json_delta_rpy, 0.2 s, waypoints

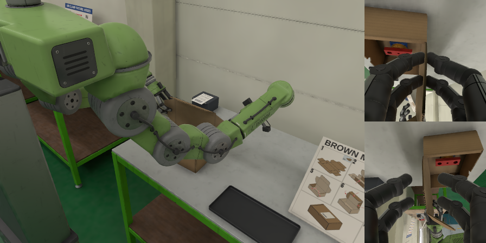R 623 -211 1012, 7 64 -77, -99 11 0, 33, tips 19 -24 147, 18 25 147, -18 25 147, -18 -25 147. L 631 145 951, 6 -64 -76, 100 10 -1, 0, tips 18 7 146, 18 -6 146, -18 -8 146, -18 5 145. Base. Camera -230 -596 1614, 67 51 -54, 61 -79 0

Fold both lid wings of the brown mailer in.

{"right": {"position": {"x": 0.1, "y": 4.5, "z": -5.1}, "rotation": {"roll": 0.0, "pitch": 0.1, "yaw": -0.1}, "grip": 0.19, "thumb": {"thumb_x": 0.0, "thumb_y": 5.0, "thumb_z": 0.0}, "index": {"index_x": 0.0, "index_y": -6.0, "index_z": 0.0}, "middle": {"middle_x": 0.0, "middle_y": -5.0, "middle_z": 0.0}, "ring": {"ring_x": 0.0, "ring_y": 5.0, "ring_z": 0.0}}, "left": {"position": {"x": 0.0, "y": -0.1, "z": 0.3}, "thumb": {"thumb_x": 0.0, "thumb_y": -27.0, "thumb_z": -18.0}, "index": {"index_x": 0.0, "index_y": 38.0, "index_z": -29.0}, "middle": {"middle_x": 0.0, "middle_y": 37.0, "middle_z": -26.0}, "ring": {"ring_x": 0.0, "ring_y": -32.0, "ring_z": -22.0}}, "base": {"forward": 0.1, "left": -0.1, "turn_left": 0.0}}
